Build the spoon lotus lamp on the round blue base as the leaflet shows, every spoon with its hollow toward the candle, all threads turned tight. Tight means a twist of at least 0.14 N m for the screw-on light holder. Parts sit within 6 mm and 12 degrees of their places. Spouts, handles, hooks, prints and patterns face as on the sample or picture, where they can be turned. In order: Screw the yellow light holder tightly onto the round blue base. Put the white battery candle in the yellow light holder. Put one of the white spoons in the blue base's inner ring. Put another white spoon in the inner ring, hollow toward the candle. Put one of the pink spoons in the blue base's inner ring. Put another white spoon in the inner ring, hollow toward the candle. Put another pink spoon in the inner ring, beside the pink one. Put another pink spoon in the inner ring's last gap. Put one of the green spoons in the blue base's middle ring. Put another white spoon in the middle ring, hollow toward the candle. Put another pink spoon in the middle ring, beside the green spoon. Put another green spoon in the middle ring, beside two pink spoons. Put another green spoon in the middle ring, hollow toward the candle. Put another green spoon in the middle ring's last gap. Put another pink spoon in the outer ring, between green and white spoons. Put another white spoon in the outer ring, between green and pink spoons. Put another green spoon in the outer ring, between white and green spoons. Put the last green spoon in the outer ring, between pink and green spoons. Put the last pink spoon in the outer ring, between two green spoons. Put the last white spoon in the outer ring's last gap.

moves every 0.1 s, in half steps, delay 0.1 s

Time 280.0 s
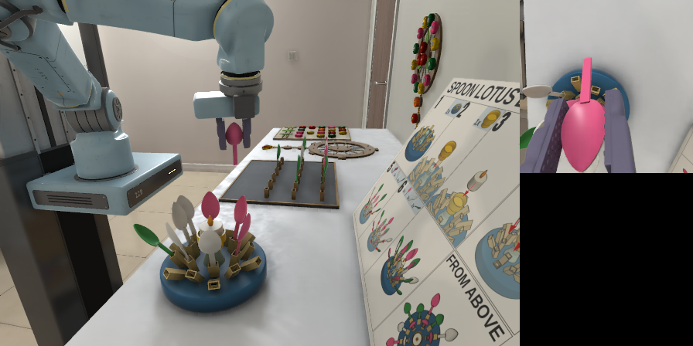C519 R487533372499597526600499509031e405475358

R463510383510538500500e449564461
R461514383510538500500e453570463
R459516385510536498500e459568469
R461524387510530496500e469562475
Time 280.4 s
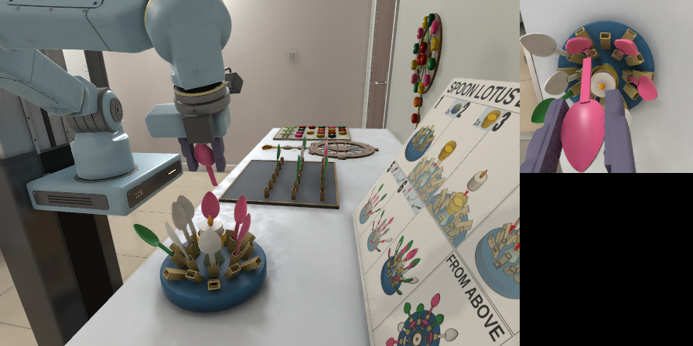C519 R479535350506594532599499484031e397485352

R467530397506524498500e484556482
R474540419504516498500
R483552446502510500500
R493564472
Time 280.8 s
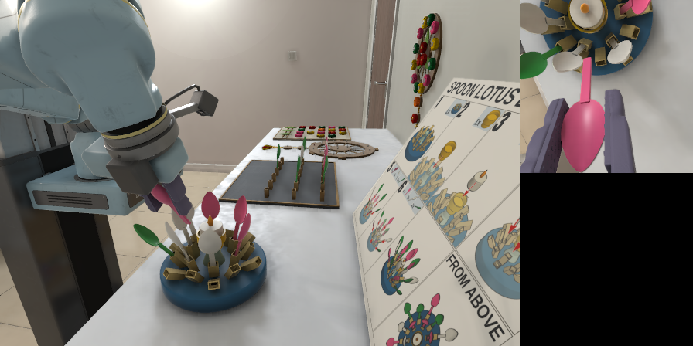C519 R472541328514592536594499466031e392498348

R500568490500502500500
R502554500
R502534504
R502516504
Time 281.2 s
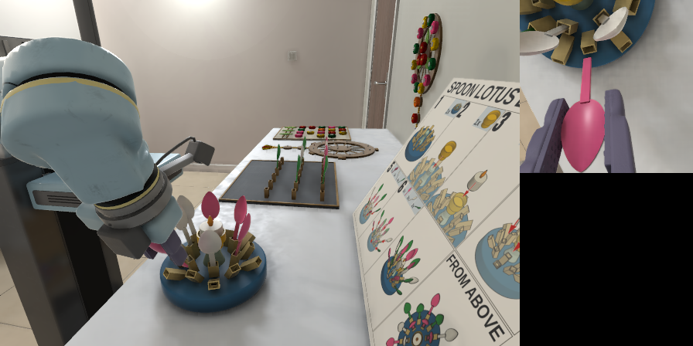C519 R471555324515592537593499463031e392507346

hold
R500500500
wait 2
R500502502
R502504506
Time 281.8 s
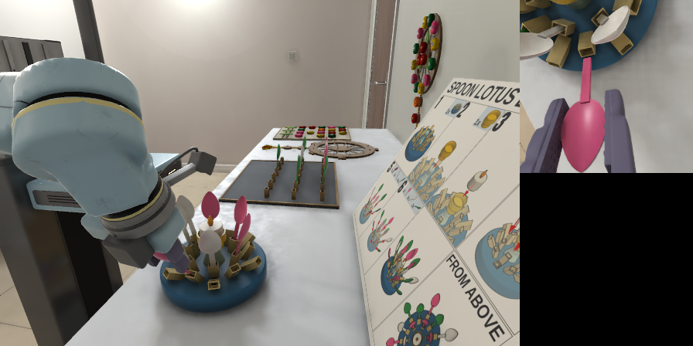C519 R471557325515592536593499463031e392507346

R504512510
R504520514e494518498
R506524516
R506522514
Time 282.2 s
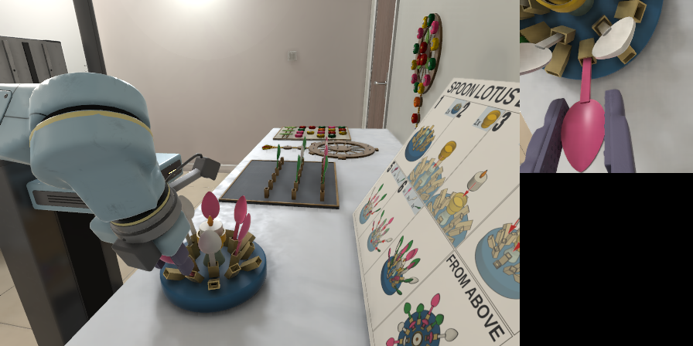C519 R472561328515592536593499463031e391510345

R504516510
R502510506
hold
hold
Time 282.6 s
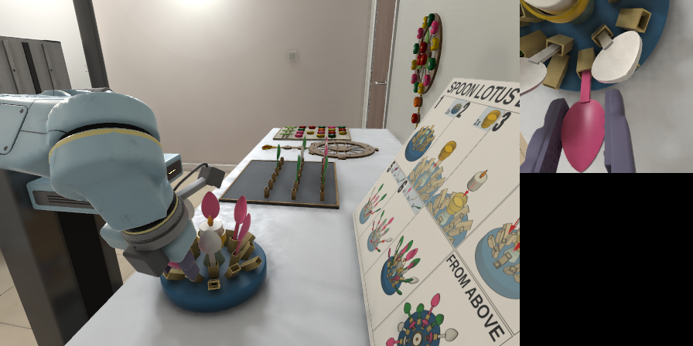C519 R473563329515592536593499463031e391511345

hold
R500500500500500500509
hold
hold
hold
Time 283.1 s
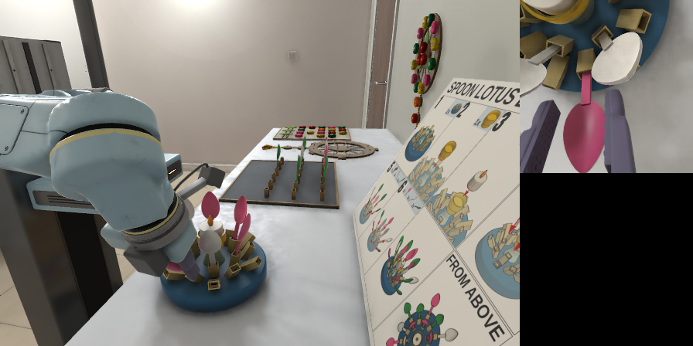C519 R473563329515592536593499463040e391511345

R500492498
R502478492
R510454490498498500500
R520428495498496500500
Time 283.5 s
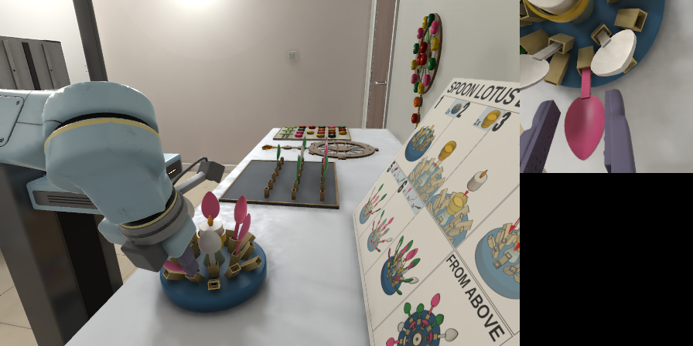C519 R473560328515592536593499464040e391510345

R528416507498492500500
R532422519496486502500e542454513
R539440543492474502500
R546460573488462502500
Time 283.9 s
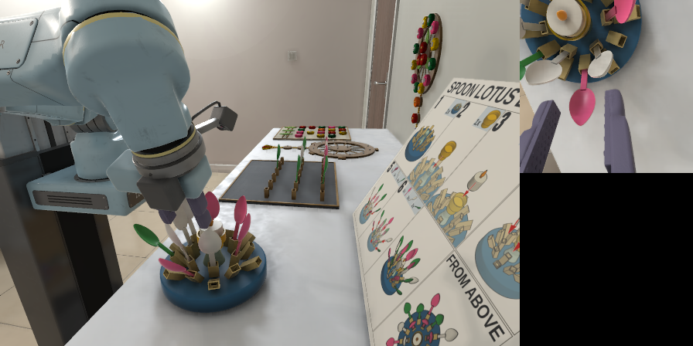C519 R479543331511593535596499472040e398500348

R550480597486452502500
R549494609484446502500e548484515
R545506609482444500500e548496513
R541510609482444498500e548500513
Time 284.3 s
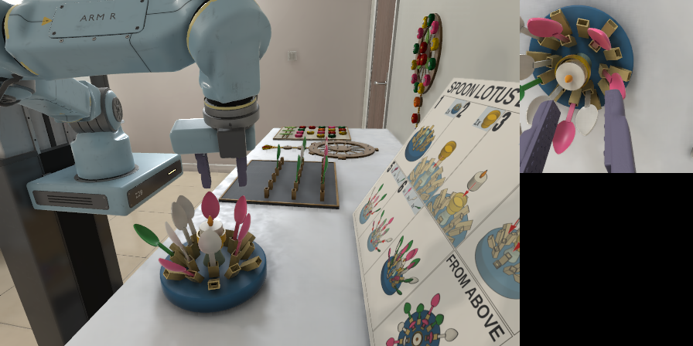C519 R490539352499597526600499508040e408494351

R541514613482442496500e552506513
R541518611484442494500e556512515
R539520609484444492500e558516517
R539520611486444490500e560520519
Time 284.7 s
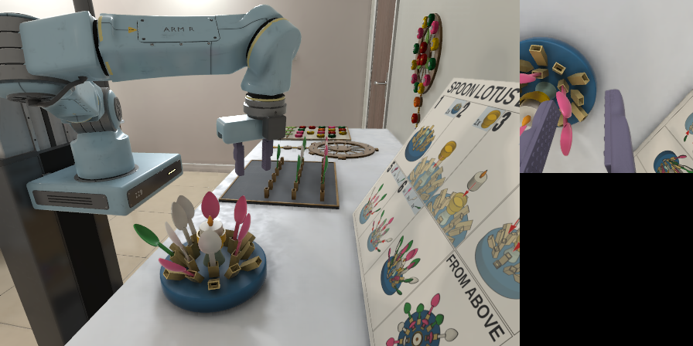C519 R500543379495599509584499554040e422496355

R539518615486442490500e565524524
R539516613488442488500e567526528
R539516615490442486500e569530532
R537516615490444484500e567534534
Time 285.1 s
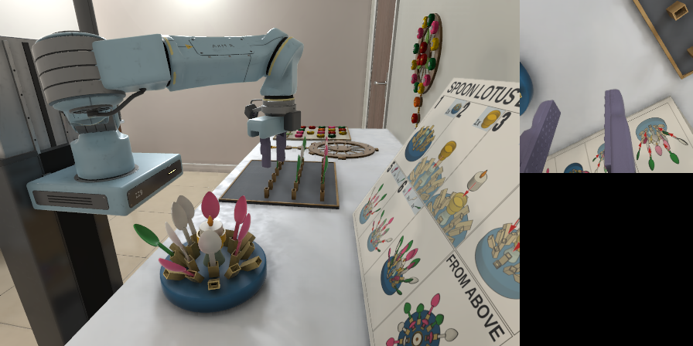C519 R507547401501600500557499582040e434500359

R537512615492448484500e571532542
R539506617496458488500e573524550
R537504607498472492500e569516554
R532506591498486494500e559508551
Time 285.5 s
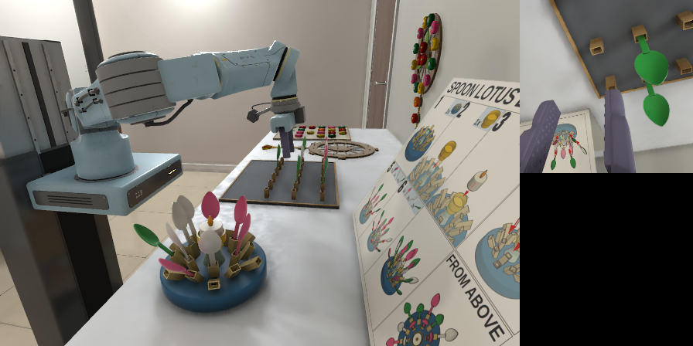C519 R515549426511599497525500597040e449506368

R522510563500494498500e543506541
R513516536e525514523
R508516514
hold
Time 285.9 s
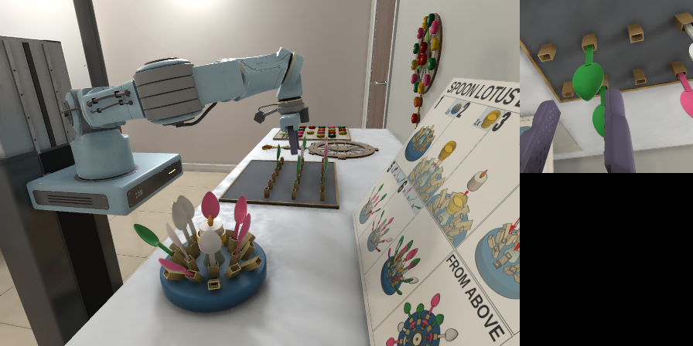C519 R520552438513599498521500598040e459509377

hold
hold
R500510498
R504524498498500498500
R508548496
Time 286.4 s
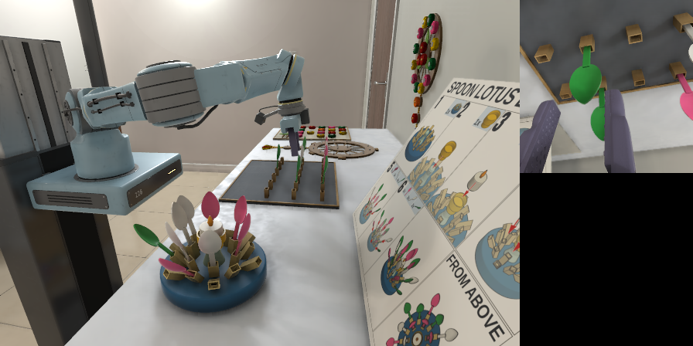C519 R520553438513599498521500598040e459509377

R508564496e504554498
R506558496e504552500
R504536496500500500491e500534498
R500516496
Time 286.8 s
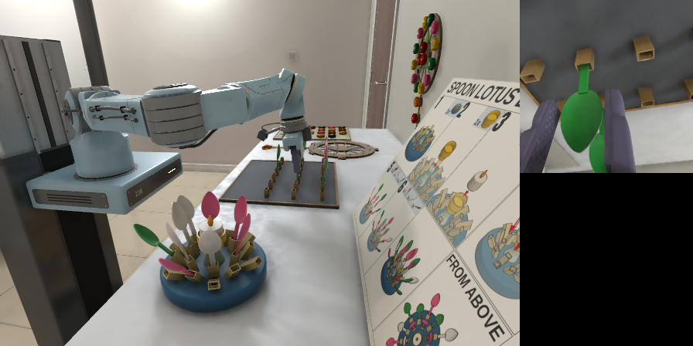C519 R522564437514599497521500598040e460519377

R500502494
hold
hold
R500500500
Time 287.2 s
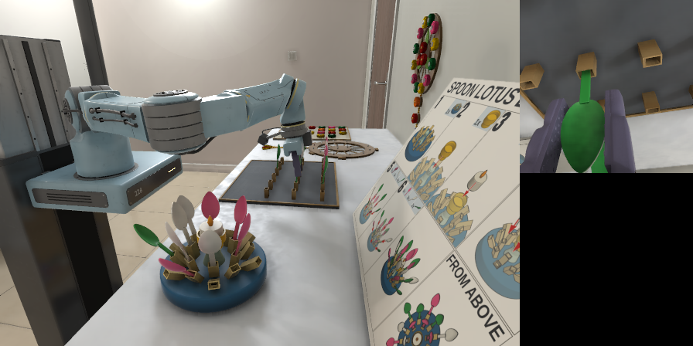C519 R522566436514599497521500598031e460521377

hold
R500498500
R500484500
R500468498
R498450492e496460498
R495442480500496502500e486458490
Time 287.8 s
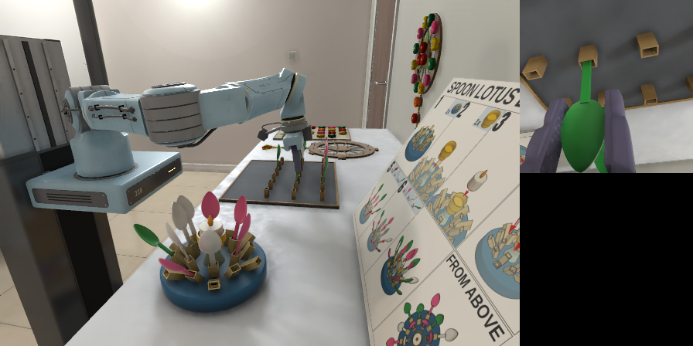C519 R522560435514599497521500598031e459515377

R479450453502484506500e469472471
R462466429502468512500e455492457
R450486415499446522500e449508453
R444500409497428528500e455512461
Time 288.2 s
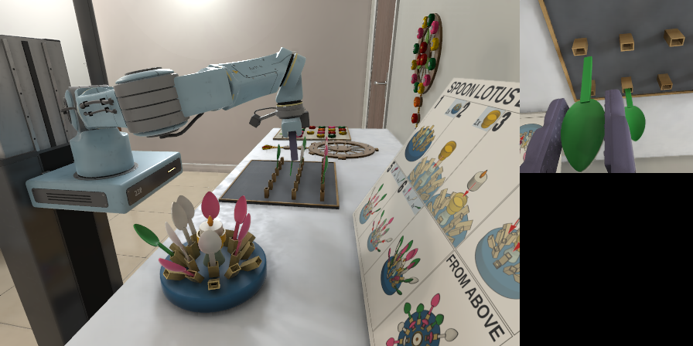C519 R514552422505600499497501600031e451512369

R440504406493420530500e453506463
R436506408489420530500
R434508410483420528500e453468471
R432510408481418526500e447458471
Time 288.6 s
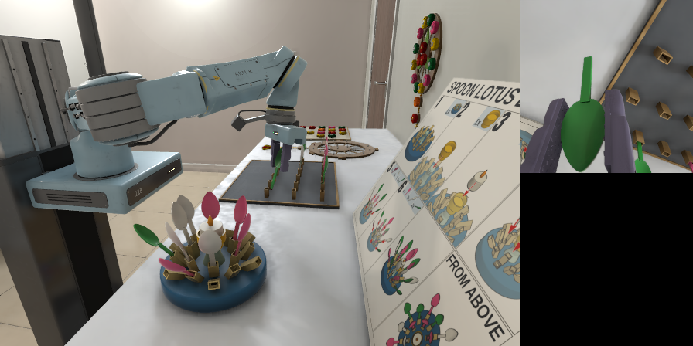C519 R501553402486598489441501581031e441511361

R428510406477420521500e439478466
R430510408478428517500e429508460
R438506416484450510500e429516464
R450506427490470506500e429506468
